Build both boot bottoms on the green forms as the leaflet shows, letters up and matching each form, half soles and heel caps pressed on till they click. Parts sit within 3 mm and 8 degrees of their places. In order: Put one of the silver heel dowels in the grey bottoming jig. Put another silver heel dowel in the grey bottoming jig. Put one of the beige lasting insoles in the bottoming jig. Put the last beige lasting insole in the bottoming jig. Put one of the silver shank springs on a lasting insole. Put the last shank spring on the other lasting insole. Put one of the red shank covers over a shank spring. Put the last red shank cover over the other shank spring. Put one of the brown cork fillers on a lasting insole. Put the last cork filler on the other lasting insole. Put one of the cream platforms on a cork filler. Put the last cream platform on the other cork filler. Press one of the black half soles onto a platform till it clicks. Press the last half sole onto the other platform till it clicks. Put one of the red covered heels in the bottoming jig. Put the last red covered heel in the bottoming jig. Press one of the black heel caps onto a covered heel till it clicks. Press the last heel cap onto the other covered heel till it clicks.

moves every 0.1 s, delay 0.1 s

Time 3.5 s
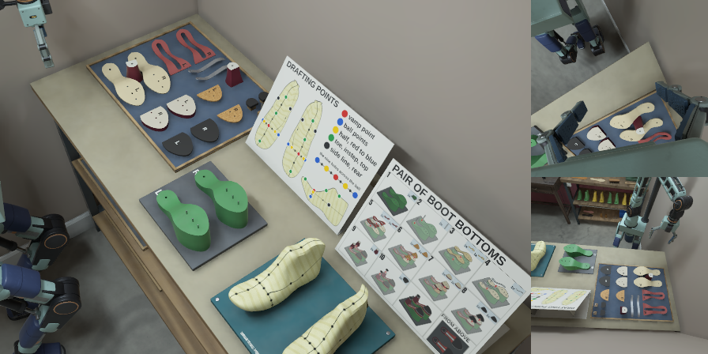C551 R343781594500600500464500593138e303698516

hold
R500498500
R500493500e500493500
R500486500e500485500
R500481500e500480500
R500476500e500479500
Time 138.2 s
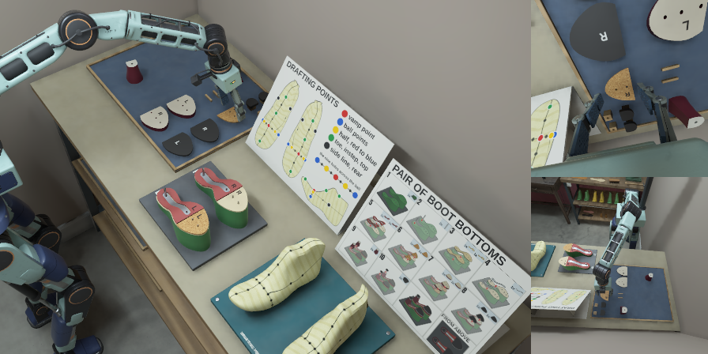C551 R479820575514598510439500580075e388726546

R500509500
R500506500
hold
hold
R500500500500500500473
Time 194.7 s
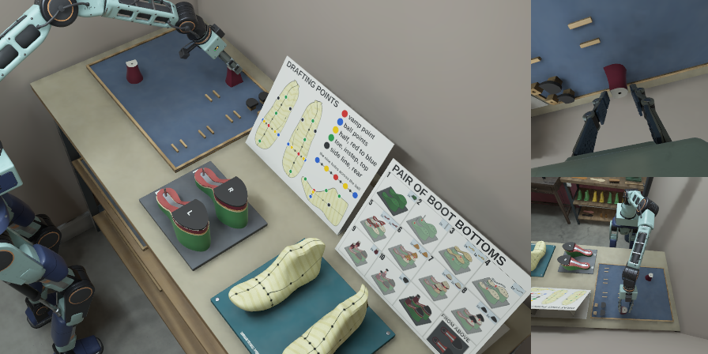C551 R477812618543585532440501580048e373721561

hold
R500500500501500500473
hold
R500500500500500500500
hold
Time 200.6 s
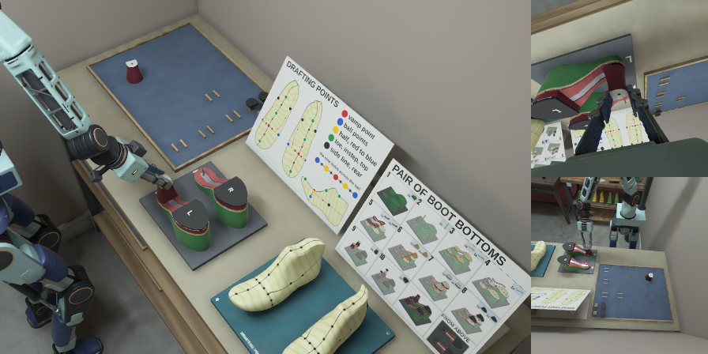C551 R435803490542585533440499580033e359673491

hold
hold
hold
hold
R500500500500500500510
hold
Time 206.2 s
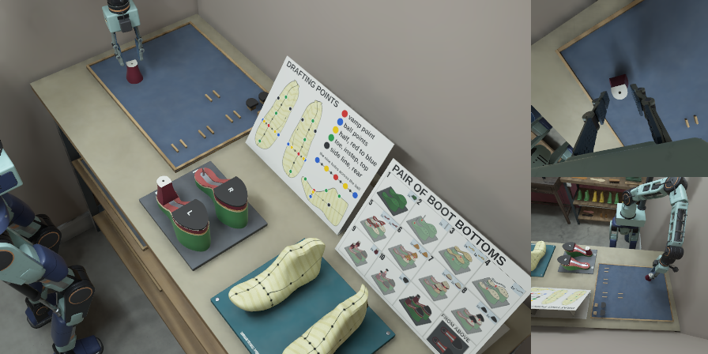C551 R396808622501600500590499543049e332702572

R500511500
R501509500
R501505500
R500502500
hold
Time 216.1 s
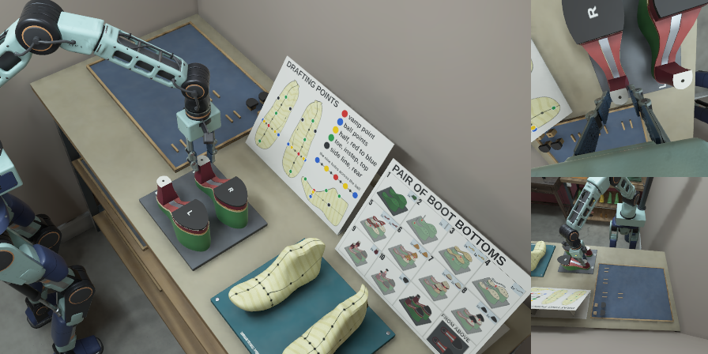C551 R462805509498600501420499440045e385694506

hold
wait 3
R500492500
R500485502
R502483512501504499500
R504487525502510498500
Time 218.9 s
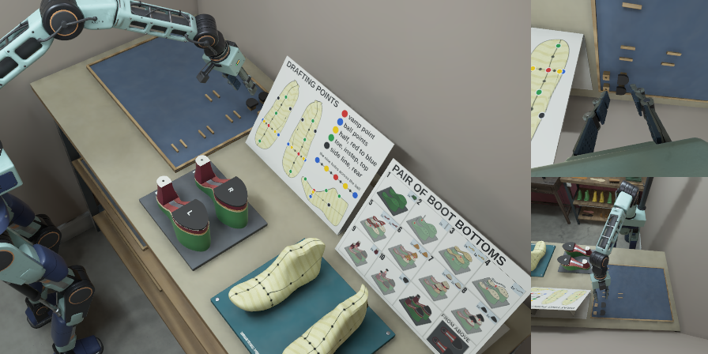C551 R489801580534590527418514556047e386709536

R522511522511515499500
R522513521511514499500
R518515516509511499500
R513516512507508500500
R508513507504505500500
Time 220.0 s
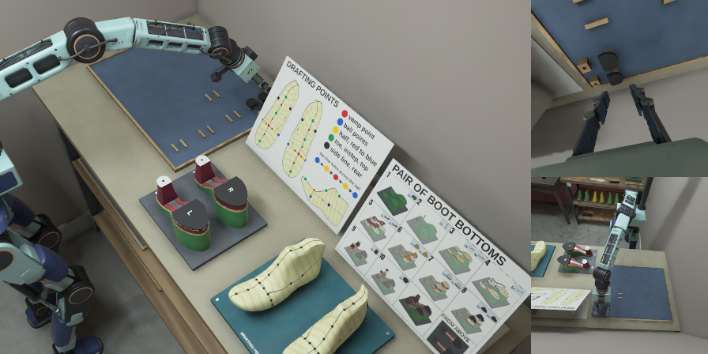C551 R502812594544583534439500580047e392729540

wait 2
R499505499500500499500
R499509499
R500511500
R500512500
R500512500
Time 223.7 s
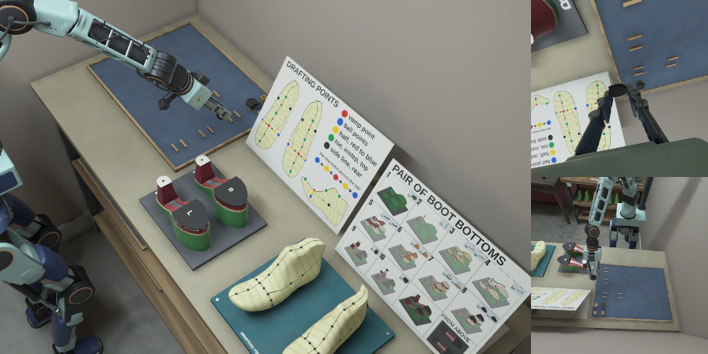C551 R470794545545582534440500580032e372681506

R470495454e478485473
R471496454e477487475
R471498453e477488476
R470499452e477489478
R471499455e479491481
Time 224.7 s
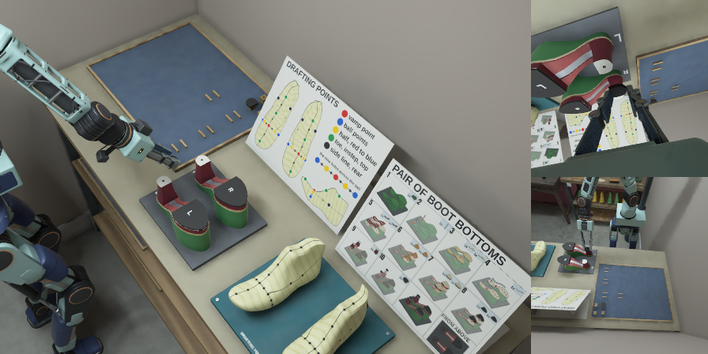C551 R440792497545582534440500580032e349669482

R492506486
R496506492
R498504497
R499501499
hold
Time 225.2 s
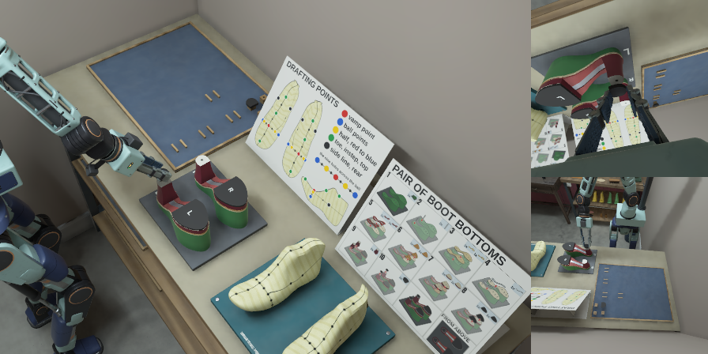C551 R435795490545583534440500580032e348670479

hold
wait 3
R500503500
R500506500
R500506500
R500505500
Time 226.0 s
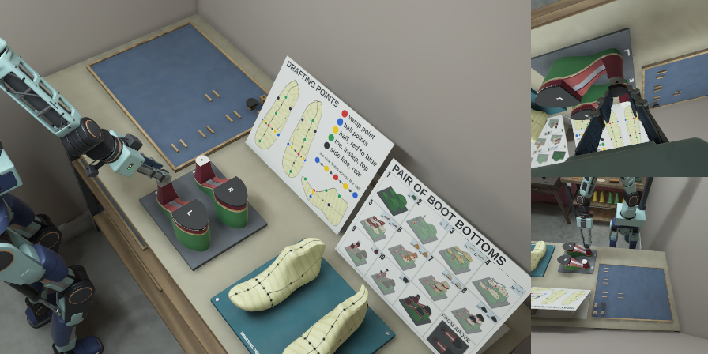C551 R435796490545583534440500580032e349670479

R500505500
R500506500
R500506500
R500505500
R500504500
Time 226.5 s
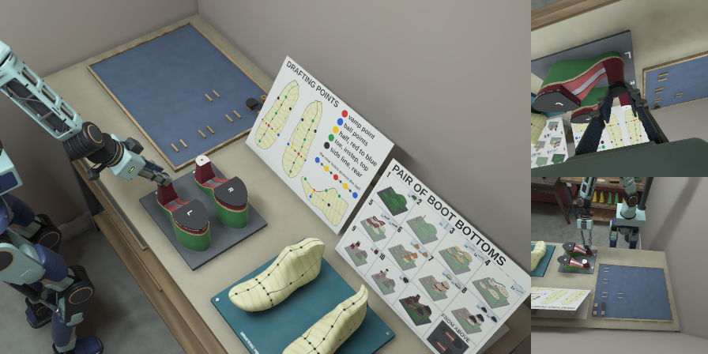C551 R435799490545583534440500580032e351671477

R500503500
hold
hold
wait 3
R501503500
R501505500
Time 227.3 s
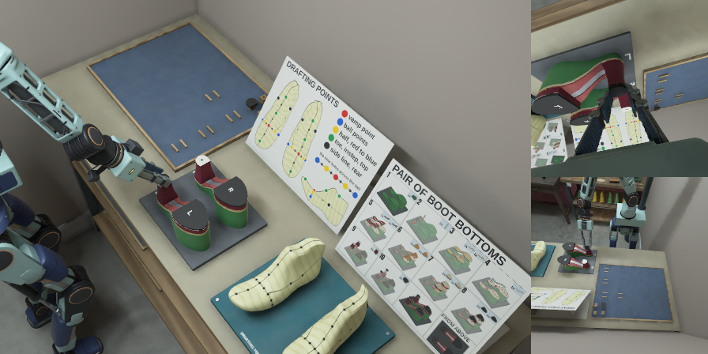C551 R435800490545583534440500580032e352672476

R501506500
R501508500
R502508500
R502510500
hold
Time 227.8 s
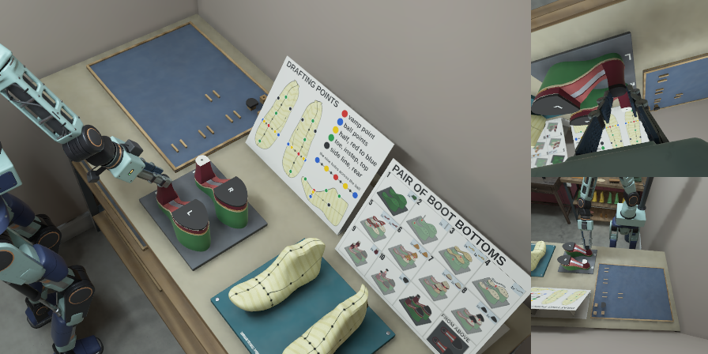C551 R435800490545582534439500580032e352672475

hold
R502508500
R502505500
R502502500
R502499500
R501498500
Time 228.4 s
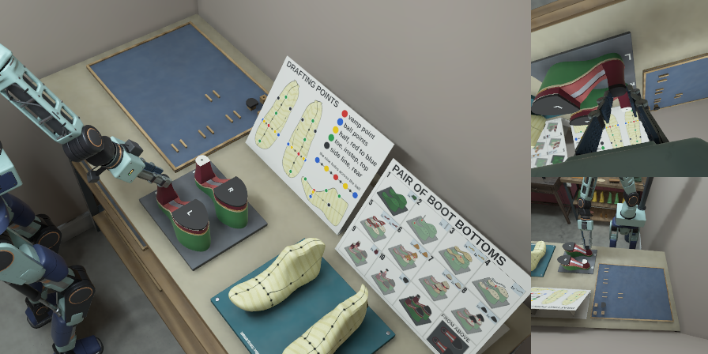C551 R435800490545582535439500580032e352672475

R501496500
hold
hold
hold
R501496500500500500510
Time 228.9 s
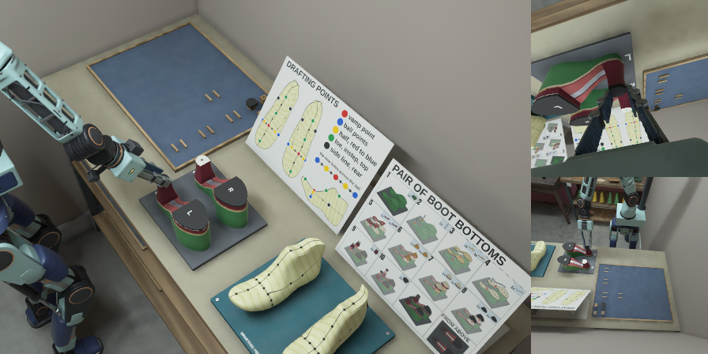C551 R435800490544583534439500580032e352672476

hold
hold
R500501500
hold
hold
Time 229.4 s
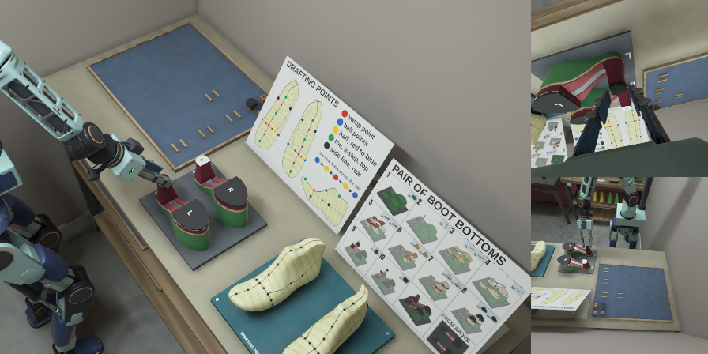C551 R435799490544583534439500580043e351671477

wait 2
R501494502
R503488506
R509488516
R515492525
R521495534499500501500
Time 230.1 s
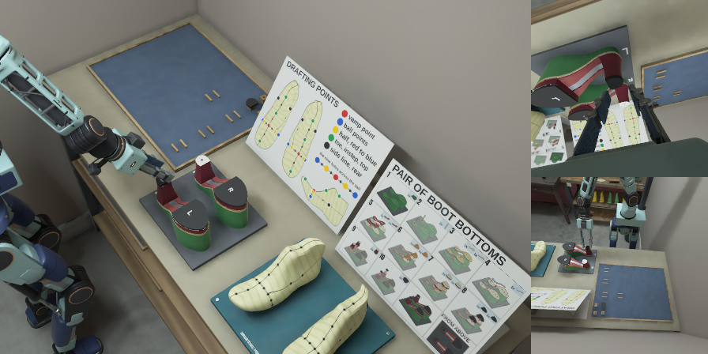C551 R437795494544583534439500580043e350670480

R525497540499500502514
R527498545499501502500
R528499547499500502500
R528500546499500501500
R528501546499500501490
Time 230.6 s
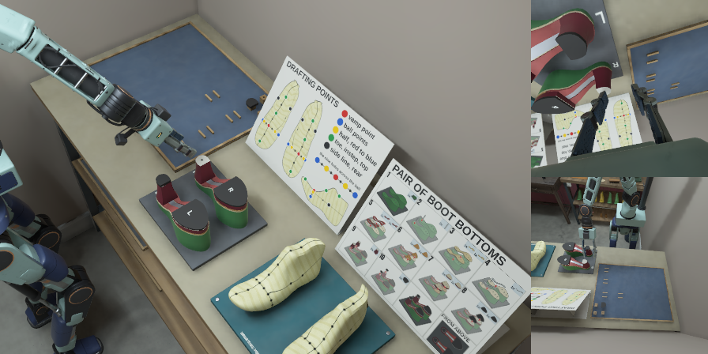C551 R450794515542585532440499580057e359673490

R528503546499500501500
R527504546499501501500
R527504546499501501500
R528504546499500501500
R528506546499500501500
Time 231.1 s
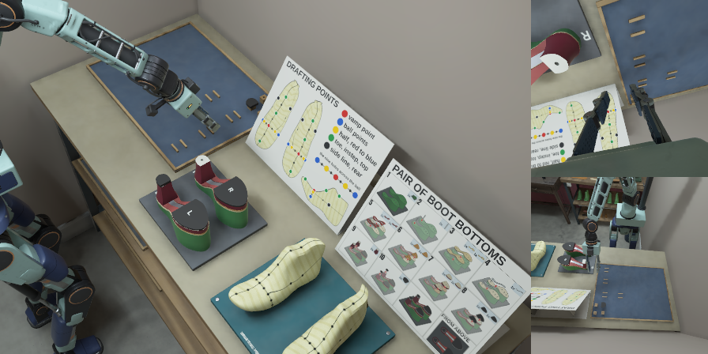C551 R465796540539587530440499580047e370680507

R528507546499500501500
R528508546499500501500
R528510545
R527512544499500500500
R525513541499500501500
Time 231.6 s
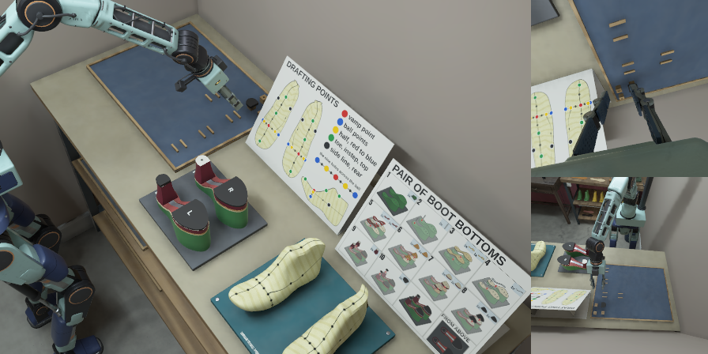C551 R480800565536589529440499580047e380695526

R522514537
R519516531500501500500
R515516523
R510516516500500499500
R507513508
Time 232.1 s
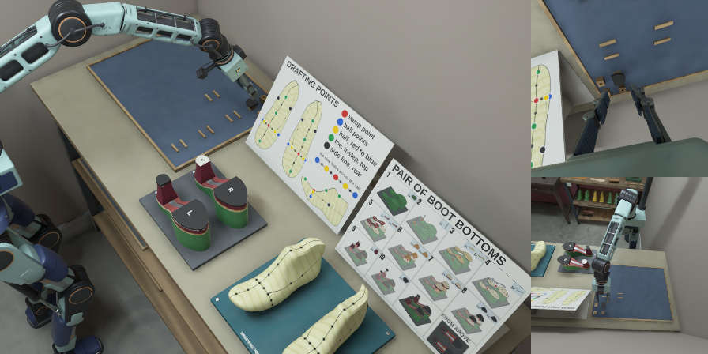C551 R491808584534590527440499580047e388716538

R503510503
R501505501
R500501500500500500500
hold
hold
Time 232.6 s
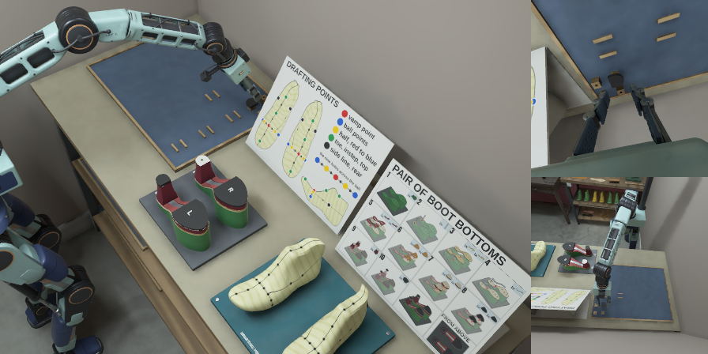C551 R493812587535590527440500580047e390721539

hold
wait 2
R501504501
R501509501500499499500
R501512500
R500512499
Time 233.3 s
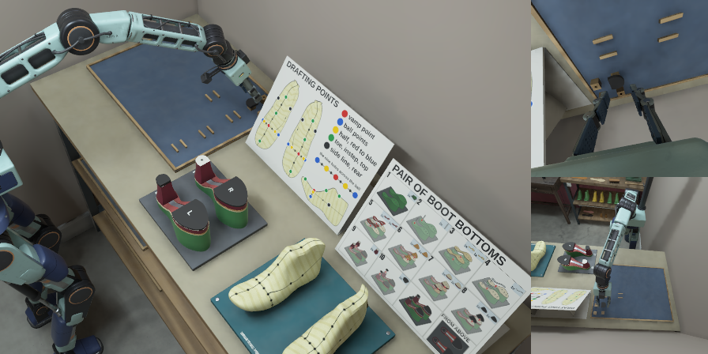C551 R493815587535590527439500579047e390722539

R500511500
R500510500
R500507500
R500505500
R500503500
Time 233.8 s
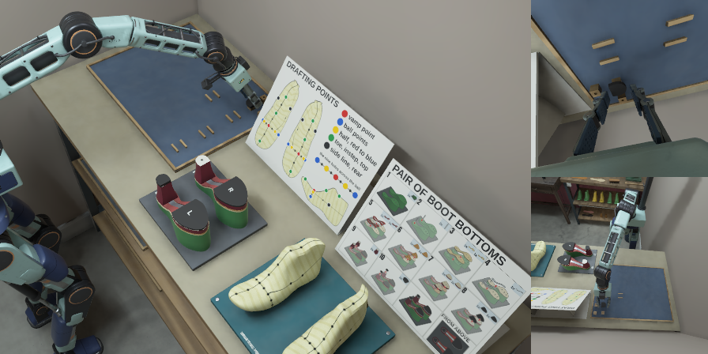C551 R493820587535590527439500579047e391725539

hold
R500500500500500500473
hold
hold
hold
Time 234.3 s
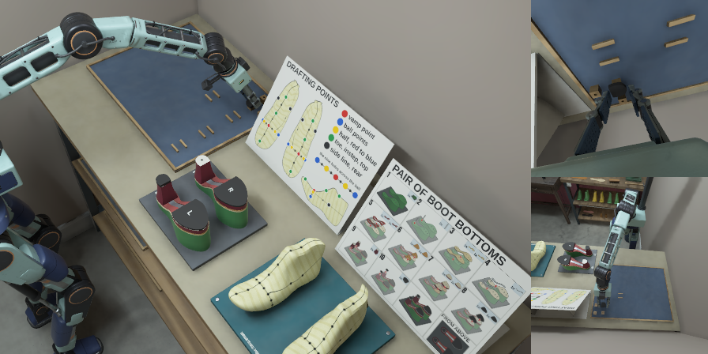C551 R493820587535590527439500579034e391725539

hold
hold
hold
hold
R500492500e497496503
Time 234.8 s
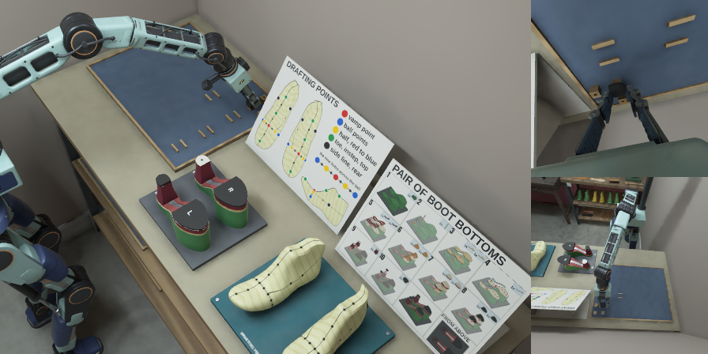C551 R493820587535590527439500579033e391725539

R500484499
R498475496
R495471490
R490468478
R486470467
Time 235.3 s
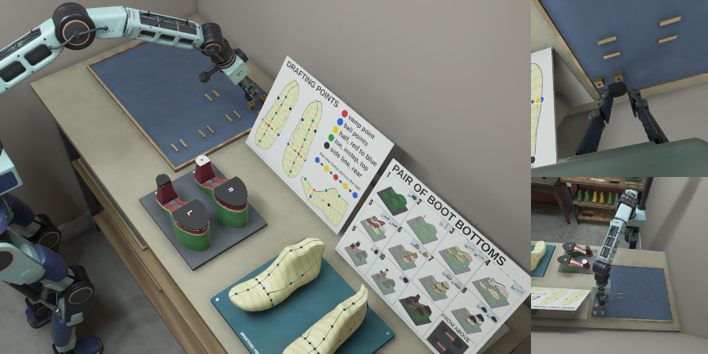C551 R492809583536589527439500579033e389718539

R483474459
R481479455
R479483453
R479486452
R479488451
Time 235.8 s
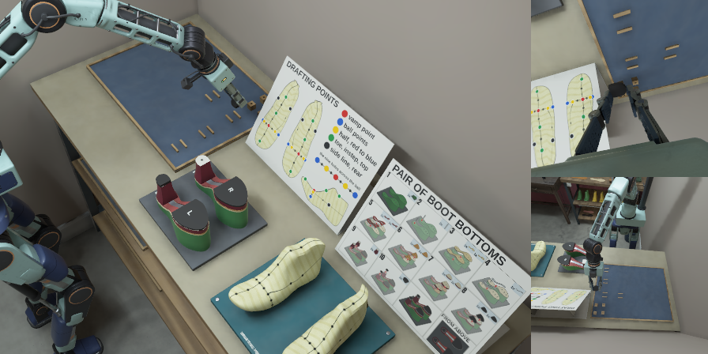C551 R482797560536589527439501579033e381696526

R479490450
R479492450
R479494450
R479496451e486485478
R480498452e487487479
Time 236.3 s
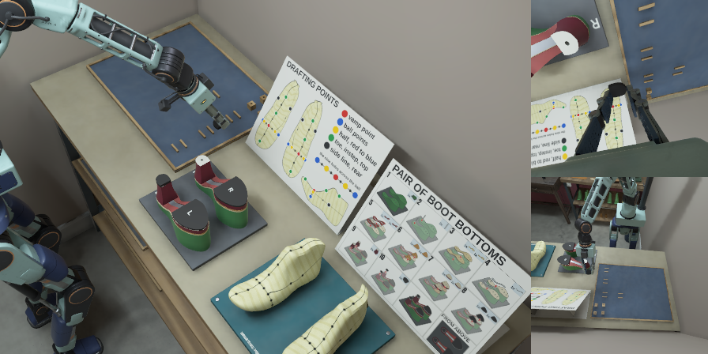C551 R470792533536589527439500580033e372682510

R482500458
R485502464
R488504471
R490504477
R494506485
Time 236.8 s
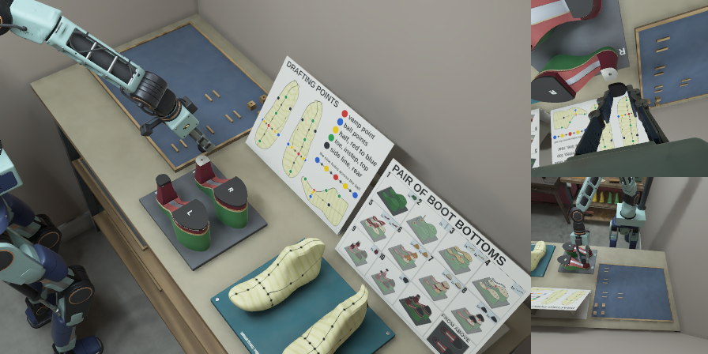C551 R462792513535590527439500580033e367677500

R496506492
R499505497
hold
R500500500
hold
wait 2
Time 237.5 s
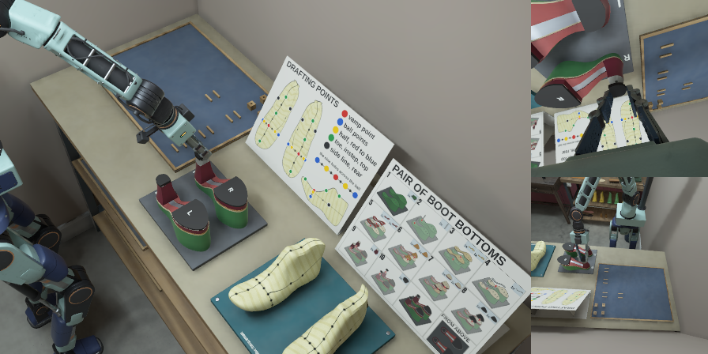C551 R461794510535590527439500579033e367677497

hold
R501503499
R501505499501500500500
R501506500
R500505500
R500505500
R500505500
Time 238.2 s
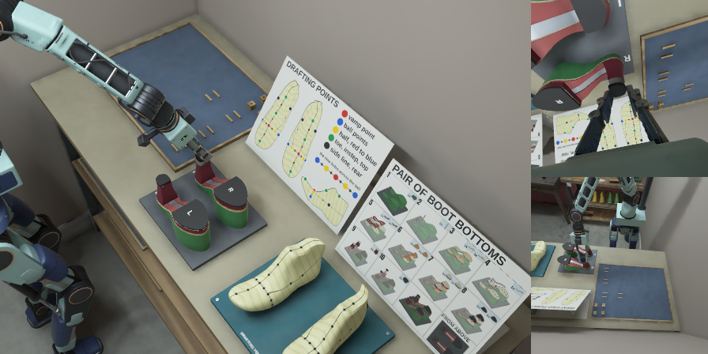C551 R461797510535590528439499579033e368678496

R500506500
R500506500
R500504500
R500503500
hold
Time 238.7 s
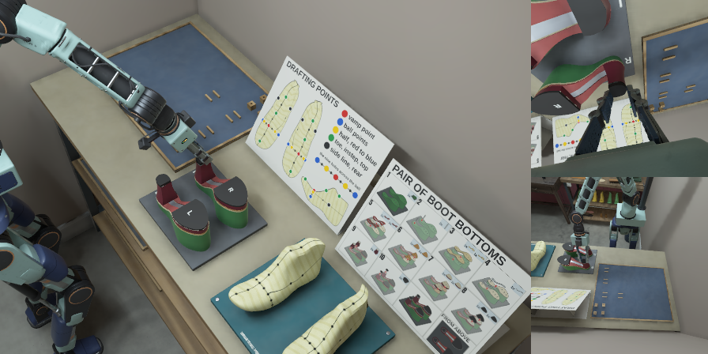C551 R461800510535590528439499579033e370679496

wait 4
R500502500
R500504500
R500506500
R500508500
R500509500
